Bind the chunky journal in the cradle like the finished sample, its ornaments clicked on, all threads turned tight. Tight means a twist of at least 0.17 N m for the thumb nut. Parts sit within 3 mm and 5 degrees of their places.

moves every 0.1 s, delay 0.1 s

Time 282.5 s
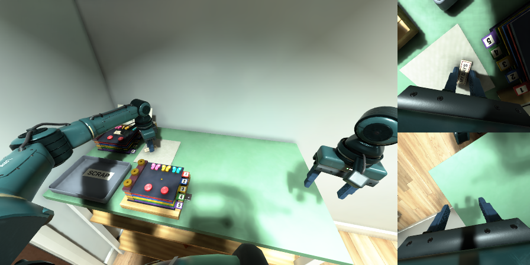C538 R585598309500600500410500543068e628536248 L443626382500600500447500585022e408564315

L500498500
L500490500
L500480500500497500500
L501470497500484500500
L504463493500468500500
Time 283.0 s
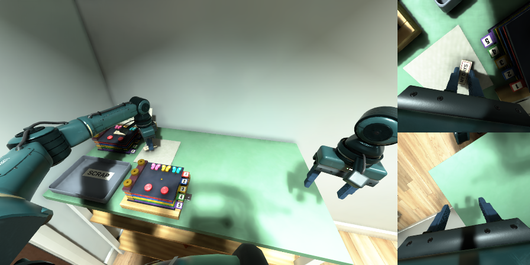C538 R585598309500600500410500543068e628536248 L443621381500600500444500583021e407561315

L506461482500455501500e486486495
L510462472500448501500e482486491
L513470462500446500500
L515479456499447500500
L515489452499448500500
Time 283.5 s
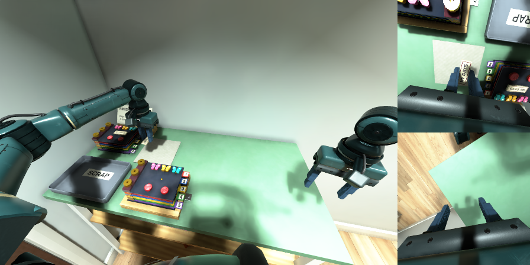C538 R585598309500600500410500543068e627536248 L447604370500600501402499520021e399556311

L516494451499447500500
L516498451499447500500
L517500451499447500500e489499490
L516501453500450500500
L516501455500452500500
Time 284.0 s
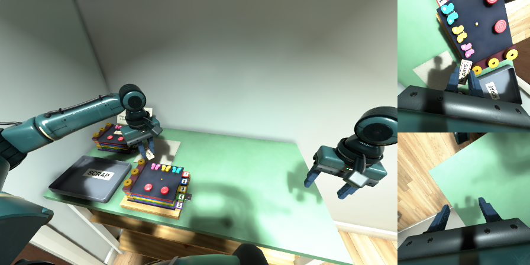C538 R585598309500600500410500543068e628536248 L456600342500600501434500425021e391556304

L512501464499461500500
L508501476499473500500
L505501487499485500500
hold
L501500499
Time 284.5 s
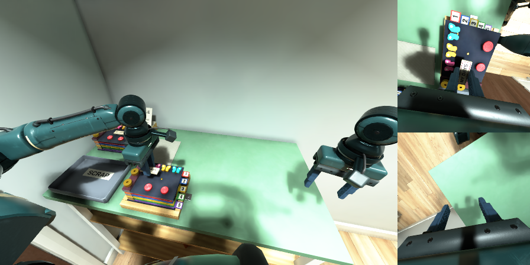C538 R585598309500600500410500543068e628536248 L460601328500600500480500402021e390557303

hold
hold
L504502499
L510505498
L515509497500499500500
L518511496
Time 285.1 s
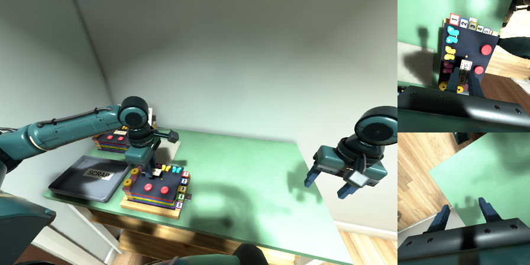C538 R585598309500600500410500543068e628536248 L463602327500600500480500402021e393559305

L516511496
L510510497
L505508499
L501506500
L500505500
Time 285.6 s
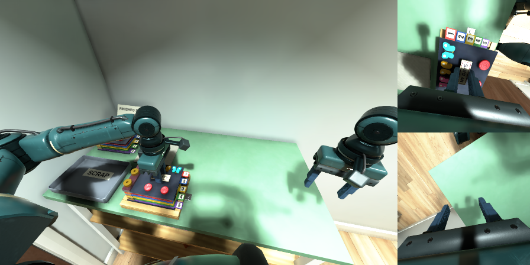C538 R585598309500600500410500543068e627536248 L469607326500600500481500402021e397562308

L500506500
hold
L500505500500500500500
hold
hold
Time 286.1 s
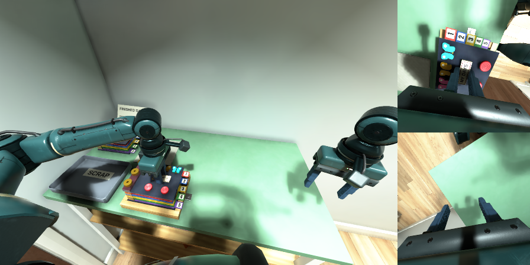C538 R585598309500600500410500543068e628536248 L469608326500600501481501402021e396562308

L500502500
L500499500
hold
hold
L500499500500500500510
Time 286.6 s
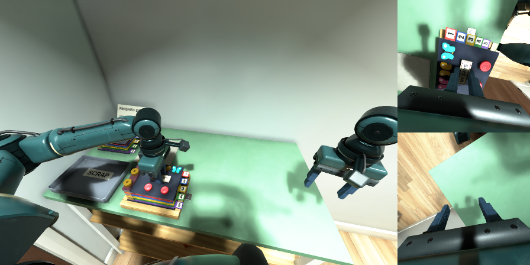C538 R585598309500600500410500543068e628536248 L469608326500600501481501402021e396562307

L500499500500500500506
L500499500
hold
L500498500
L500490500
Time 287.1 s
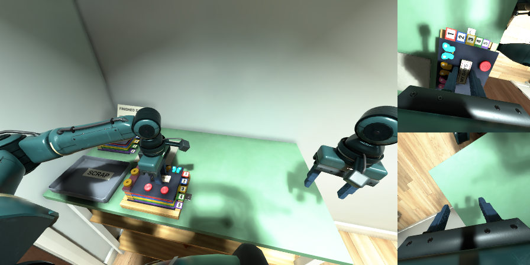C538 R585598309500600500410500543068e627536248 L469607326500600501481501402027e396562307

L499482500500501500533
L490479503500506500500
L480480507499511500500
L472482510499514500500
L469484511500516500500
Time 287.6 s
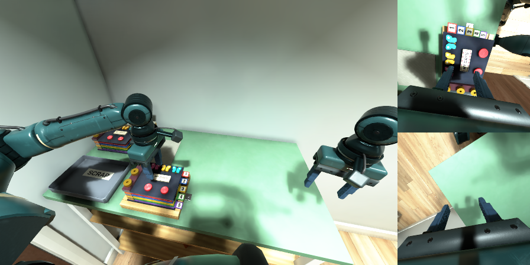C538 R585598309500600500410500543068e628536248 L463598328500600500470500405052e394558306

L468485511500517500500
L467485511500518500500
L467485511500518500500
L467486511500518500500
L468486511500517500500
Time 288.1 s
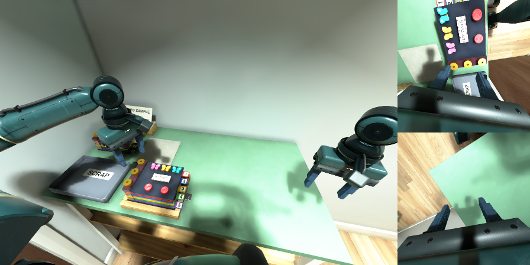C538 R585598309500600500410500543068e628536248 L444589334500600500439500421060e382551295

L468486511500517500500
L468485511500517500500
L470486510500517500500
L476489508500514500500
L483493506501510500500
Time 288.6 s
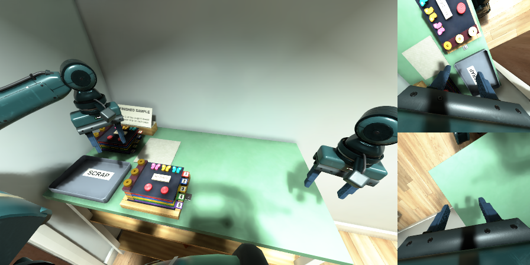C538 R585598309500600500410500543068e628536248 L430583339500600500420500440060e378547288

L491496503
hold
hold
hold
hold
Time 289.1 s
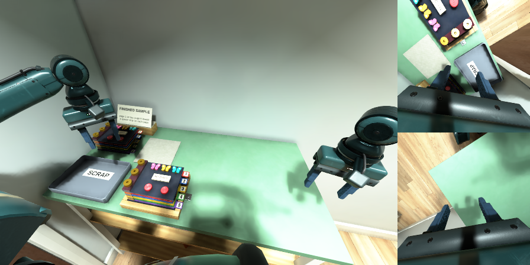C538 R585598309500600500410500543068e627536248 L426581340500600501416501445060e377546287

hold
hold
hold
hold
hold
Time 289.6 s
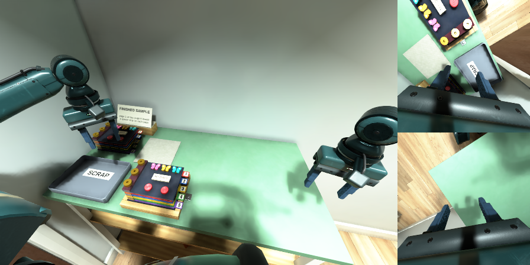C538 R585598309500600500410500543068e627536248 L427581340500600501416500445060e377546287

done
